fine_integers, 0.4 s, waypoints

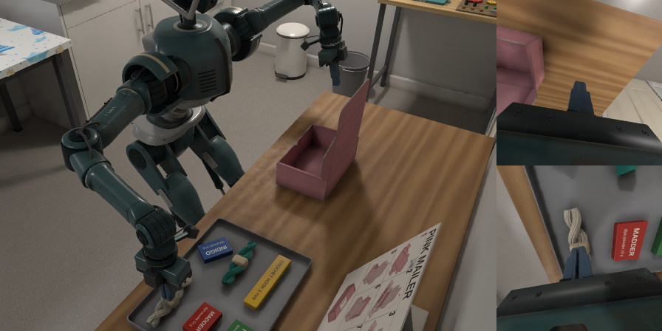R 407 -615 840, 0 0 -100, 100 7 0, 3. L 422 247 973, 26 0 -96, 0 100 0, 0. Base. Camera 872 -1025 1682, -41 66 -63, 85 53 0
40726,-61459,83991,-21458,-22904,43,254,42163,24660,97345,-37,28747,14,0,0,0,0

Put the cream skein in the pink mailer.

40769,-61482,85486,-21349,-22995,56,2363,42216,24601,97357,-35,28753,25,0,-1,-5,-1
